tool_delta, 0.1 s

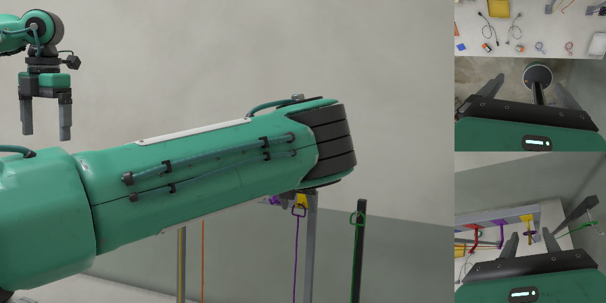R 165 307 1111, 28 77 58, 91 -2 -42, 52. L -370 153 1067, 0 100 0, 83 0 -56, 110. Camera 1574, 0 17 99, 100 -3 0

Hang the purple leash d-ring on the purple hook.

R500499516500501500500 L500500500500500500500
